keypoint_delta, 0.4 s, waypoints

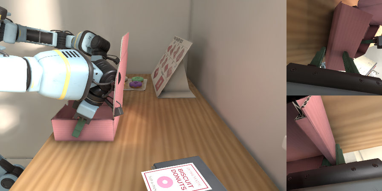R -206 336 571, -47 88 0, -1 -1 -100, 9. L -204 282 882, 0 78 -63, -1 -63 -78, 50. Base. Camera 368, 0 35 94, 100 0 0

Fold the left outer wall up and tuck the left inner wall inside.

R499506502500500493500500511 L501516483500480488500484471 B500500500
